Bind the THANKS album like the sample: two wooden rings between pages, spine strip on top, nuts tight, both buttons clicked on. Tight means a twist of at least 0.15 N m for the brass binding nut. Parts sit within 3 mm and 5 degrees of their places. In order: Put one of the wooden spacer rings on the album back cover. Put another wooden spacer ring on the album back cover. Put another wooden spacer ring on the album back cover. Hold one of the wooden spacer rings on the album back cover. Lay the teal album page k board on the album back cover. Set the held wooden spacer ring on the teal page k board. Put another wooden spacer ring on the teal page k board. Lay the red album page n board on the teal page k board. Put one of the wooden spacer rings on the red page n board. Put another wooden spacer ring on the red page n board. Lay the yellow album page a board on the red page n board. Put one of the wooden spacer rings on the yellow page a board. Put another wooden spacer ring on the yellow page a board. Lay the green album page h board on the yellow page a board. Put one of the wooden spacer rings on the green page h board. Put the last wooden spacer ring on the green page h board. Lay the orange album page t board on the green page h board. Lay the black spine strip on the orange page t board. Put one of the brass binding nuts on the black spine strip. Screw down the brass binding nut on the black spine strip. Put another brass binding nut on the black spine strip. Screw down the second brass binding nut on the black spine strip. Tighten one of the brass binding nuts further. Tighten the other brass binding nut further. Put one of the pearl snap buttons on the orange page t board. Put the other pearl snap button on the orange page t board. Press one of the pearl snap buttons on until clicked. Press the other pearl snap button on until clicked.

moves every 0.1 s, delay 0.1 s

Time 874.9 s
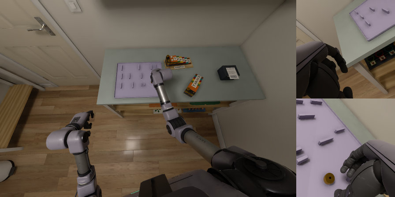C569 R512681362501600500457500590033t515523624i523570625m505571625r489540566l473538559e537639262 L410660272500600500514500401015t515475609i523433609m505457574r489460566l473462559e432649179 E483569

R492506502500496501500
R496503501
R498501501
R500501500500500500500
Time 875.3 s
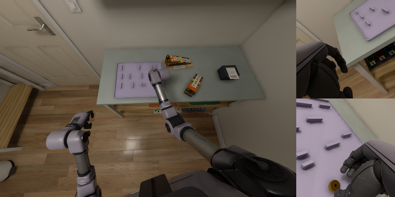C569 R509683362500600500454500589033t515523624i523570625m505571625r489540566l473538559e537638263 L410660272500600500514500401015t515475609i523433609m505457574r489460566l473462559e432649179 E483569

hold
hold
R500511500
R500521500
R500523500
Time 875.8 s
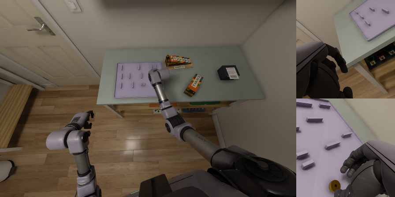C569 R509686362500600500454500589033t515523624i523570625m505571625r489540566l473538559e537638263 L410660272500600500514500401015t515475609i523433609m505457574r489460566l473462559e432649179 E483569

R500516500
R500508500
hold
hold
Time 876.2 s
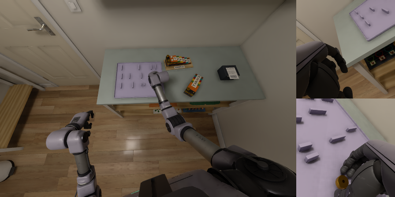C569 R509691362500600500454500589033t515523624i523570625m505571625r489540566l473538559e537638263 L410660272500600500514500401015t515475609i523433609m505457574r489460566l473462559e432649179 E483569

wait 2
R500500500
Rt500504500i500497500m500497500
Rt500506500i499494500m500494500
Ri499493500m500491500
Rt500505500m500496500
